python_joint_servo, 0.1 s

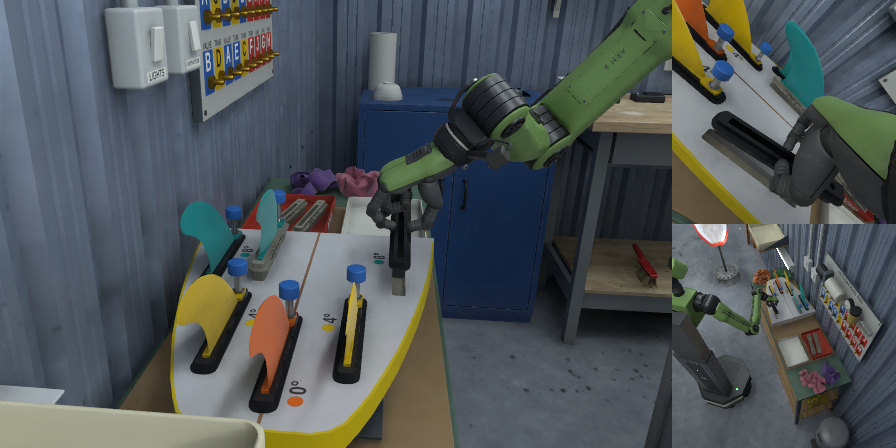R joints 7 37 110 -99 50, 458 -433 158, -10 -15 -98, 62 -78 5, 6, tips 18 32 107, 18 60 108, 7 45 62, -11 43 56. Torso joints 778. Base. Camera 1135 29 485, -70 -61 -36, -66 75 1
arm.servo_j([0.127, 0.644, 1.926, -1.729, 0.868])
arm.gripper.move(0.006)
arm.move_thumb(0.018, 0.032, 0.107)
arm.move_index(0.018, 0.060, 0.108)
arm.move_middle(0.007, 0.045, 0.062)
arm.move_ring(-0.011, 0.043, 0.056)
torso.move(0.778)
base.move(0.000, 0.000, 0.000)

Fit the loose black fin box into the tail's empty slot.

arm.servo_j([0.101, 0.637, 1.901, -1.679, 0.879])
arm.gripper.move(0.000)
arm.move_thumb(0.019, 0.041, 0.102)
arm.move_index(0.020, 0.050, 0.103)
arm.move_middle(0.007, 0.044, 0.063)
base.move(0.000, 0.000, -0.001)
